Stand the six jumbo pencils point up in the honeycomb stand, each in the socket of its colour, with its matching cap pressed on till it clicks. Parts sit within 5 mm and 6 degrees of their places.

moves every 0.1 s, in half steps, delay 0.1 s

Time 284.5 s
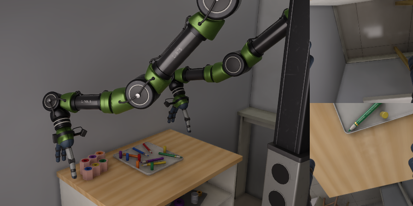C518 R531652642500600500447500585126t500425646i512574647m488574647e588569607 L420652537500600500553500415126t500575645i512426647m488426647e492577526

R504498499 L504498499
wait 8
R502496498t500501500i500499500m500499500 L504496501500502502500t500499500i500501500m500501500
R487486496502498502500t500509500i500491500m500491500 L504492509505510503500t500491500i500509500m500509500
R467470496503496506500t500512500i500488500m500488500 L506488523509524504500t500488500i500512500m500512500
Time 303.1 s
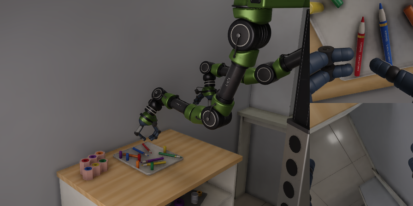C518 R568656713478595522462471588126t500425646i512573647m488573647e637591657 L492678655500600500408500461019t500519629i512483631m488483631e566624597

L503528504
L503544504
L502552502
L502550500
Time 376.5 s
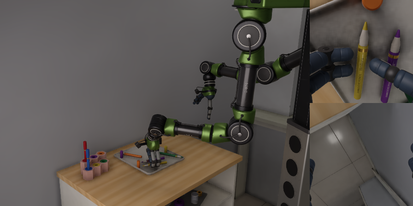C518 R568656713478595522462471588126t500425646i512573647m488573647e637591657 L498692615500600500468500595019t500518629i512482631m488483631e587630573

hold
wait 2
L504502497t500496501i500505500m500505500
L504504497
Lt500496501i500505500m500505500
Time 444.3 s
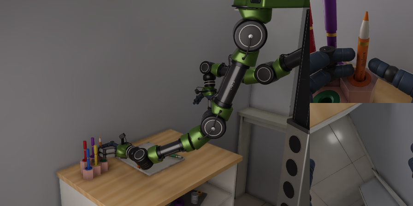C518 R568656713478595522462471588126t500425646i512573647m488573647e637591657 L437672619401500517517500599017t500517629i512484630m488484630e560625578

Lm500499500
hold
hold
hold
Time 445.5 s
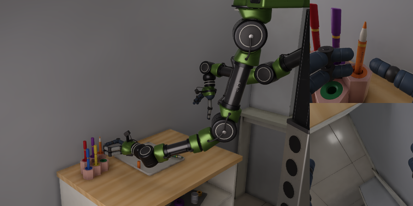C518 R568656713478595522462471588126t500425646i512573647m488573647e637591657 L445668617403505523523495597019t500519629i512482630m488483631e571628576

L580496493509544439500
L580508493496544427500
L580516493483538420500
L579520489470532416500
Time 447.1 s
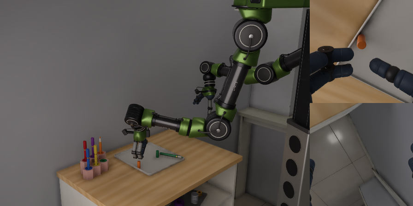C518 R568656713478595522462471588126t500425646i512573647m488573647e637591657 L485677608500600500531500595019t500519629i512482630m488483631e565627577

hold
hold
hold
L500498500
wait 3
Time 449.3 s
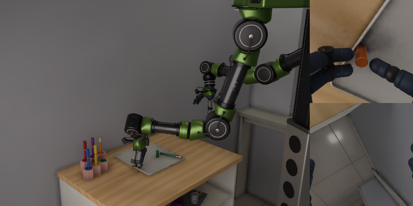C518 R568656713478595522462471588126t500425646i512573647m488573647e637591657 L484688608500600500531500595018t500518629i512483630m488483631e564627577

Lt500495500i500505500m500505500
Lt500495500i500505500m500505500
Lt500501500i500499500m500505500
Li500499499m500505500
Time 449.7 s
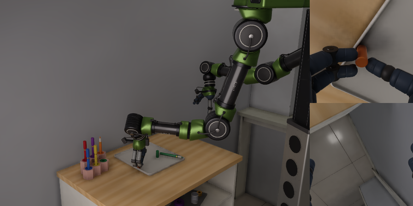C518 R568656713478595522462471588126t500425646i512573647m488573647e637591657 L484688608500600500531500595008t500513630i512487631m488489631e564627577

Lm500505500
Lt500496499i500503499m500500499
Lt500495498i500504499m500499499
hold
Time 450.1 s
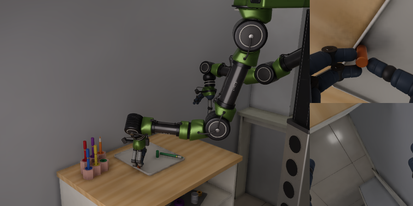C518 R568656713478595522462471588126t500425646i512573647m488573647e637591657 L484688608500600500531500595007t500514629i512486631m488494631e564627577

hold
L502484498
L500468498500500502500t500498500
L488434500501496504500i500504498
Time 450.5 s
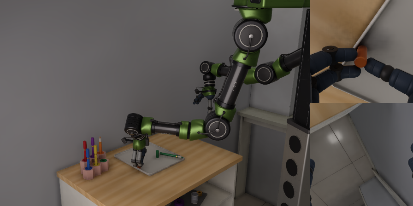C518 R568656713478595522462471588126t500425646i512573647m488573647e637591657 L484687608500600500531500595005t500512629i512487631m488493630e564627577

L472406503499492506500
L441390509500484510500
L413390514500478512500
L390396521502470512500
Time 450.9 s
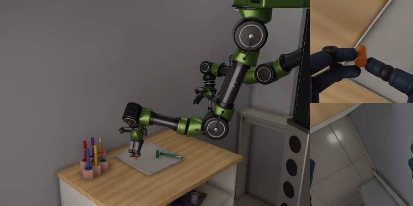C518 R568656713478595522462471588126t500425646i512573647m488573647e637591657 L479674609496600500527501596005t500512630i512487631m488493630e562626577

L379402525501466508500
L375408528503464504500
L375412530504464497500
L388428530502466491500
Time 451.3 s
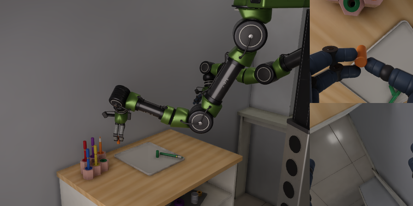C518 R568656713478595522462471588126t500425646i512573647m488573647e637591657 L456655614492600500505501600005t500512630i512487631m488493630e540616582

L405450526501470485500
L440482517502480489500
L471504508501490494500
L496512501
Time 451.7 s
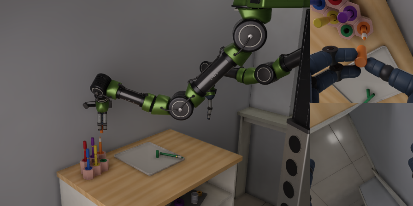C518 R568656713478595522462471588126t500425646i512573647m488573647e637591657 L441647618499600500489500599005t500512630i512487631m488493630e527607584

hold
L504500499500500502500
hold
hold
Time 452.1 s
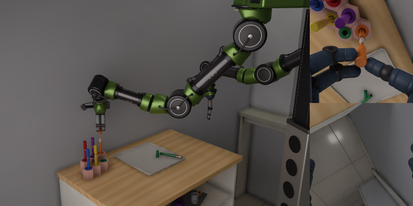C518 R568656713478595522462471588126t500425646i512573647m488573647e638591657 L440649618500600500488500599005t500512630i512487631m488493630e527606585

L502506500
L502514502
L502518502
L502518500
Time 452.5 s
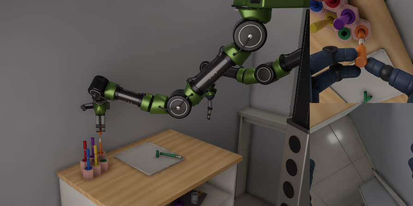C518 R568656713478595522462471588126t500425646i512573647m488573647e637591657 L440650619500600500488500599005t500512630i512487631m488493630e527606585

L504518497
L504520497
L504522499
L502524500
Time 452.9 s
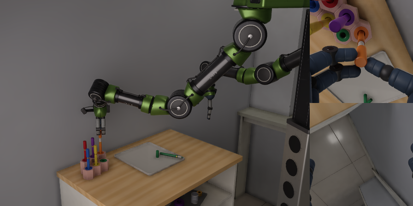C518 R568656713478595522462471588126t500425646i512573647m488573647e637591657 L440654619500600500488500599005t500512630i512487631m488493630e527607585

L502520500
L502514498
hold
L504500497
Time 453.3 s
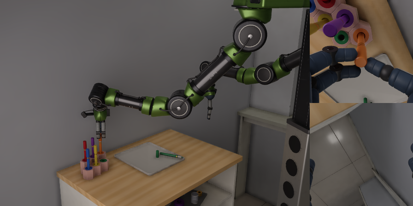C518 R568656713478595522462471588126t500425646i512573647m488573647e637591657 L440658619500600500488500599005t500512630i512487631m488493630e527607585

hold
L504498499
hold
hold
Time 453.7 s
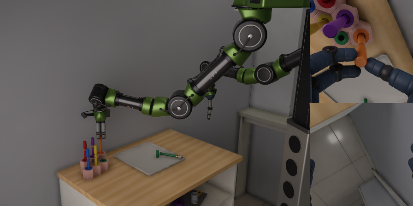C518 R568656713478595522462471588126t500425646i512573647m488573647e637591657 L440659619499600500488500599005t500512630i512487631m488493630e527607585

hold
hold
L504496497
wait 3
Lt500499499i500503499
L504498499i500501500
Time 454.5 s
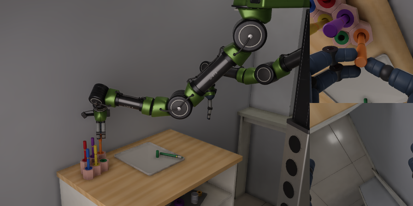C518 R568656713478595522462471588126t500425646i512573647m488573647e637591657 L440659619499600500488500599005t500512630i512487631m488493630e527607585

Lt500501500i500499500m500499500
Lt500502500i500498500m500497500
Lt500504500i500497499m500496500
Lt500505500i500496500m500495500
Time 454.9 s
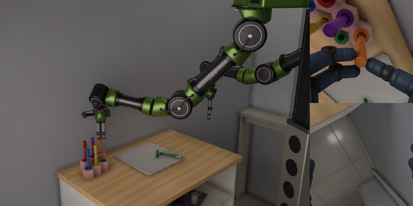C518 R568656713478595522462471588126t500425646i512573647m488573647e637591657 L440659619499600500488500599009t500514630i512485631m488491630e528607585

Lt500505500i500496500m500493501
Lt500503500i500499500m500494501
hold
Lm500497500
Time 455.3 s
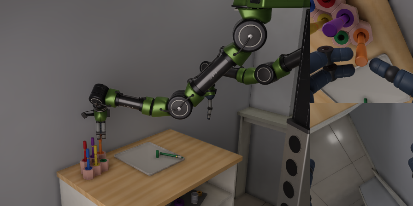C518 R568656713478595522462471588126t500425646i512573647m488573647e637591657 L440659619499600500488500599018t500519630i512482631m488485631e528607585

hold
Lm500499500
L502494498
L504488497
L504480497
L504474497
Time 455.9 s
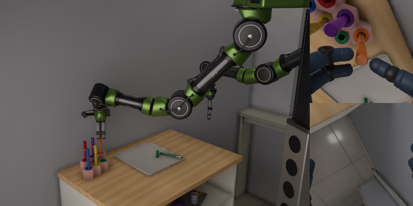C518 R568656713478595522462471588126t500425646i512573647m488573647e637591657 L440658619500600500488500599019t500519630i512482631m488483631e527607585

L501470494
L499476486
L498484480
L498494478
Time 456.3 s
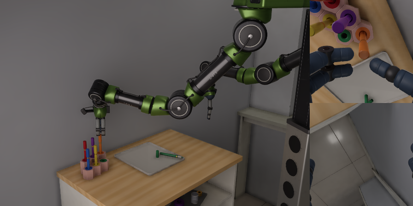C518 R568656713478595522462471588126t500425646i512573647m488573647e637591657 L440654617499600500488500599019t500519630i512482631m488483631e527607584

L499498482
L502506487
L503512495
L504516497
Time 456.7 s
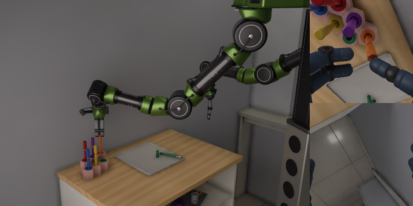C518 R568656713478595522462471588126t500425646i512573647m488573647e637591657 L439654615499600500488500599019t500519630i512482631m488483631e527607583

L502518500
L504524497
L504528497
L504530497t500504503
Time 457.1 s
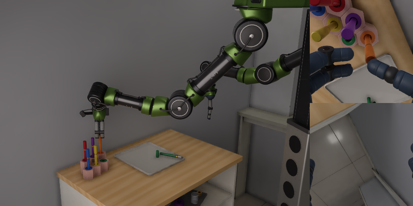C518 R568656713477595522462470588126t500425646i512573647m488573647e637591657 L439656615499600500488499599016t500515626i512482631m488483631e527607583

L504530497t500506505
Lt500507507
Lt500509509
Lt500511510
Lt500512511
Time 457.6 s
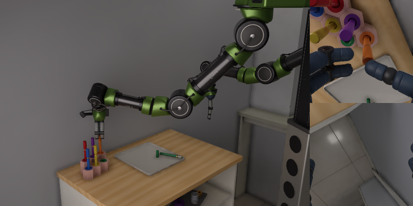C518 R569656713477595522462470588126t500425646i512573647m488573647e637590658 L439657615498600501488499599013t500513624i512482631m488483631e526606583

Lt500514511
R500500500500498500500t500504500i500496500m500496500 L506526497t500515511
R501500506507490503500t500512500i500489500m500489500 L506514497500500498500t500516511
R507500515514480508500 L504502499500500500500t500516511
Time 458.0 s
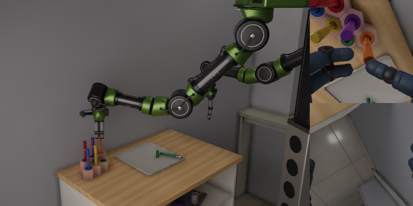C518 R569656713477595522462470588126t500426646i512573647m488573647e637590658 L439656615498600501488498599015t500514626i512482631m488483631e526606583

R517496523525460514500t500511499i500490499m500490499 L504494499t500515510
R532490529534442518500t500510499i500490499m500490499 L507488503498500500500
R548482528539428515500t500511499i500490499m500490499 L524472518500504508500t500508504
R563478523542422508500t500512500i500489500m500489500 L544454540502508520500t500505502
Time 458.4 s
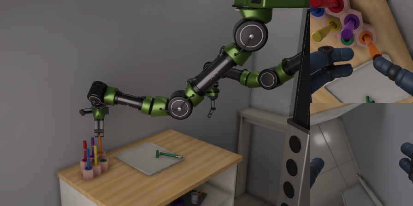C518 R570656717466590528448457574101t500440645i512559647m488559647e643598654 L438654615498600502488497599025t500525635i512482631m488483631e527607582

R574476516540418496500t500513498i500488499m500488499 L574440565506514531500t500495496
R585478508536416487500t500513493i500488495m500488495 L597440583507520535500t500490494
R592478503532416478500t500513488i500488490m500488490 L613452592508524533500t500490494
R599480497527418470500t500513486i500487485m500487485 L618462596508526529500t500494496
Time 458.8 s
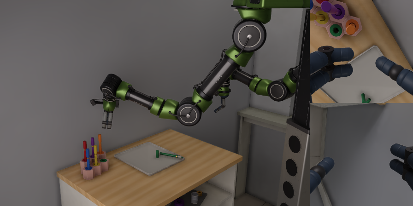C518 R582652721451583527423444529071t500456643i512544645m488544645e654610648 L448646625483598505496494600025t500525634i512482631m488483631e540616585

R609480494524420463500t500512491i500488489m500488489 L620472597508528523500
R618478490518422456500t500511495i500489493m500489493 L620478597507528517500
R630476486515426448500t500510498i500490498m500490498 L620482597506530511500
R637474482510430443500t500506499i500488499m500488499 L620488597506530509500
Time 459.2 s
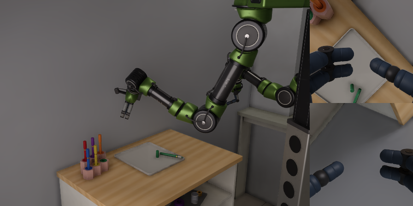C518 R600648720457589517411460480041t500471630i512529631m488529631e662616643 L468640643469594513513490599020t500519630i512482631m488483631e556623586

R634474479503438442500t500505500i500495500m500495500 L620494597505532505500
R622472479498448447500t500505500i500495500m500495500 L620502595502532502500
R594476482496462458500t500503499i500499499m500499499 L615510590502532498500
R565484488496476470500t500509495i500494497m500494497 L605518582499530496500
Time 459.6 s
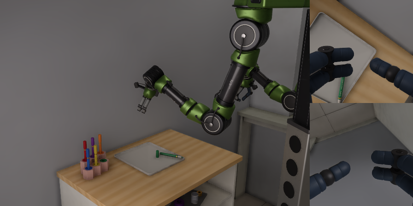C518 R624644717483598508417490444025t500479630i512520631m488520631e668620639 L489639660468592521532489594020t500519630i512482631m488483631e566626588

R535492493499488482500t500503498i500498499m500498499 L581516564499522496500
R515496495t500507497i500495498m500495498 L557512542499516496500
Rt500499502i500500501m500500501 L530506521
Rt500497503i500501502m500501502
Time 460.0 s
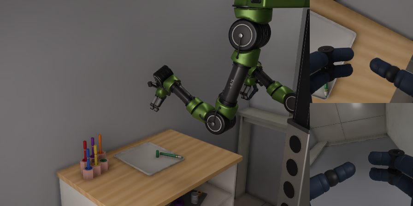C518 R632642716496600506423501436015t500485627i512516629m488516629e669621637 L504641673474593525545489589020t500519630i512482631m488483631e569626590

L504500499
L502500498500500500500
hold
hold
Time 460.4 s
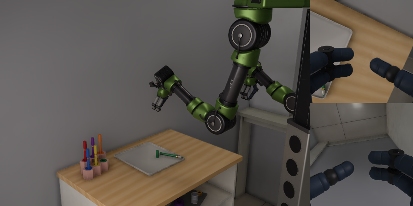C518 R632642715496600506423501436018t500482629i512517631m488517631e669621637 L506642674475593525546489588020t500519630i512482631m488483631e570626590

hold
R502500500
R500500500
hold
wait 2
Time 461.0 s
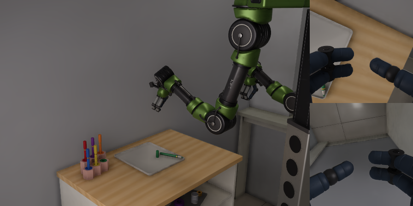C518 R632642716496600506423501436018t500482629i512517631m488517631e669620638 L506642674475593525546489588020t500519630i512482631m488483631e570626590

hold
B498506506
B495515517
B491526529
B488536539
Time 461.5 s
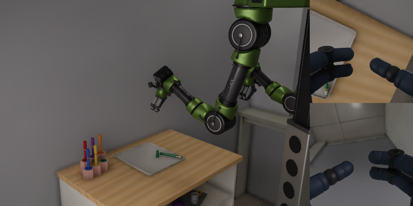C518 R628642715495600506425500434018t500482629i512517631m488517631e665620636 L503642670474593524545490589020t500519630i512482631m488483631e567626587

B484545549
B481552557
B479557562
B478559565
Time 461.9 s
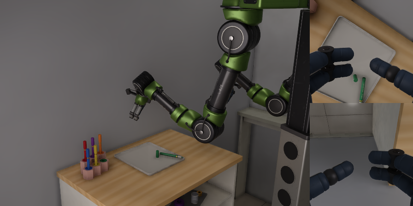C518 R592642698495600505435501424018t500482629i512517631m488517631e641620627 L474642637471593521532489594020t500519630i512482631m488483631e551626564

B477559566
B478558565
B479555562
B481550556
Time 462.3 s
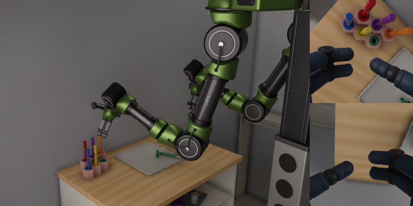C518 R548642668494600504450501413018t500482629i512517631m488517631e609621607 L444642585468593515513489598020t500519630i512482631m488483631e533626528

B484543548
B488534538
B492524527
B496513515
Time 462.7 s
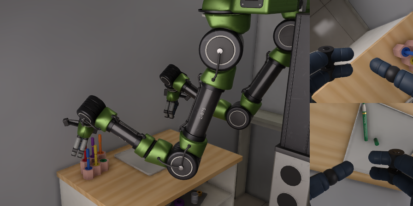C518 R519642639494600504463501407018t500482629i512517631m488517631e589620589 L428642542466593511499488599020t500519630i512482631m488483631e525626500

L505496507
hold
hold
hold
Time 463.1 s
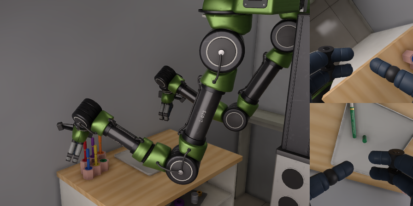C518 R515642635494600503466501406018t500482629i512517631m488517631e585620586 L426642536466593509496489599020t500519630i512482631m488483631e524626495

hold
R501498496
R502506500e498506502 L502506500e498506500
R505520503e498518502 L505518503e498520500
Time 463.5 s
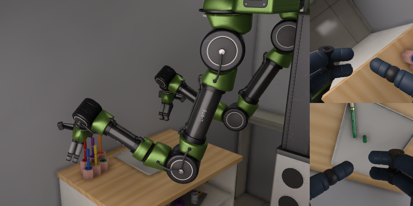C518 R514642635494600503466501406018t500482629i512517631m488517631e585620586 L426642535466593509496489599020t500519630i512482631m488483631e524626495

R505536503e498536500 L505534503e498536500
R504552501e500548500 L504550501e500548500
R502560500e502554500 L502560500e502552500
R502560498e502552500 L502560500e502552500
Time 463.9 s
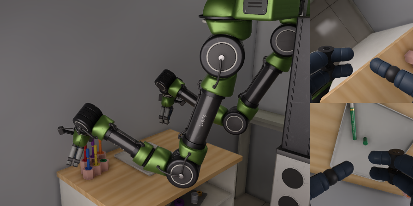C518 R515648635494600503466501406018t500482629i512517631m488517631e586626586 L426648536466593509496489599020t500519630i512482631m488483631e524631495

R502554498e500550500 L502554500e500550500
R502548500e498550500 L502548500e498550500
R502548500e498550500 L504548499e498550500
R502548502e498550502 L502546500e498550500
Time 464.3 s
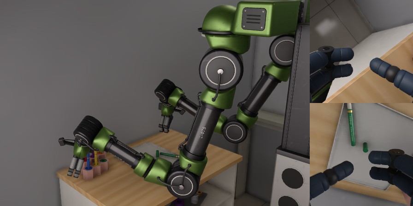C518 R514658635494600503466501406018t500482629i512517631m488517631e586635586 L426658536466593509496489599020t500519630i512482631m488483631e524640495

R502548500e498550500 L502548500e498550500
R502548500e498550502 L502546500e496550501
R502542500e496550503 L504540499e496550501
R502528500e494540503 L504526499e492542501
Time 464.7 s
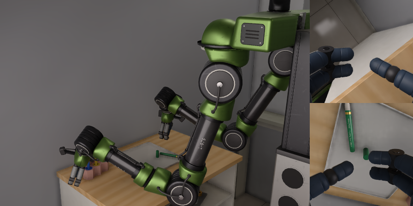C518 R514667635494600503466501406018t500482629i512517631m488517631e586644586 L426667536466593509496489599020t500519630i512482631m488483631e524649495

L502512500
hold
R504500499
hold
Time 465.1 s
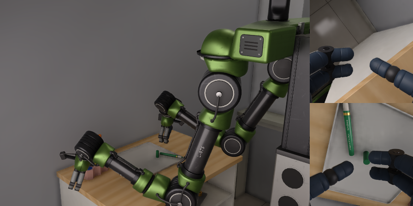C518 R514670635493600503466501406018t500482629i512517631m488517631e585649586 L426670536465593509496489599020t500519630i512482631m488483631e523655495

hold
hold
R511508504500502498500
R522516508497502496500
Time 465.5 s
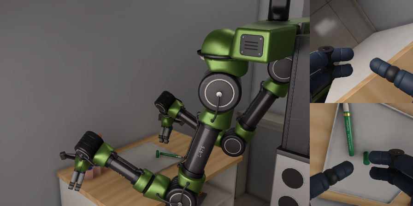C518 R514670635494600503466501406018t500482629i512517631m488517631e585649586 L426670536466593509496489599020t500519630i512482631m488483631e523655495

R539530513497504493500
R548538515494506491500
R545536514497506493500
R534528510497506494500
